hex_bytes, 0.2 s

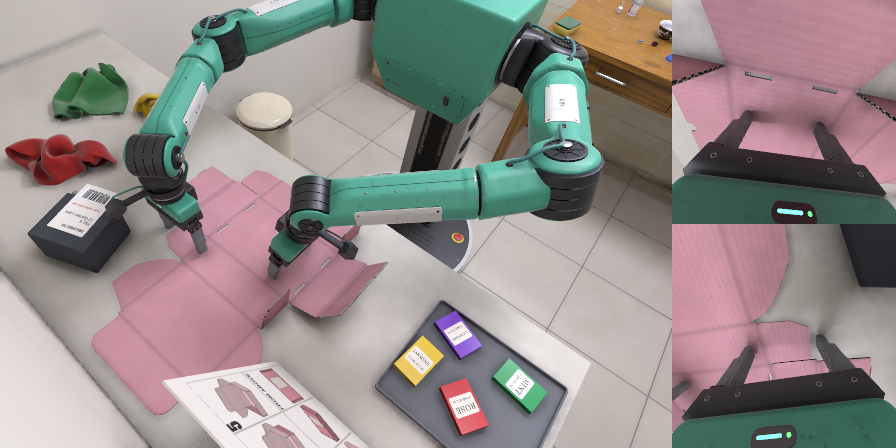R -262 721 510, 5 100 -5, -77 7 63, 92. L -44 720 467, -19 97 15, -61 0 -79, 92. Base. Camera 737, 5 79 61, 100 -6 0

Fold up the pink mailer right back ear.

8047E97FD8007F87FF29E8047FF80B80080080029E800800800
